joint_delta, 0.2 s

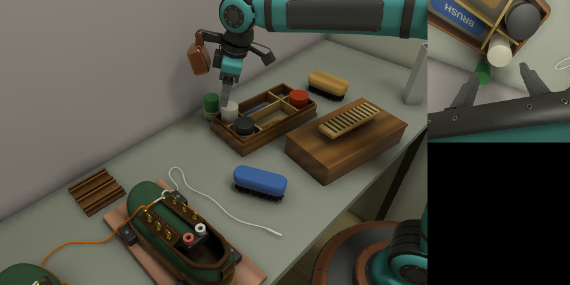R joints -11 -6 105 3 70 -24, 620 122 126, 18 8 -98, -57 82 -4, 70. Camera 128 693 629, 51 -54 -67, -75 -66 -4

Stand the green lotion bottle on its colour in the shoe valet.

R488552440456608223500
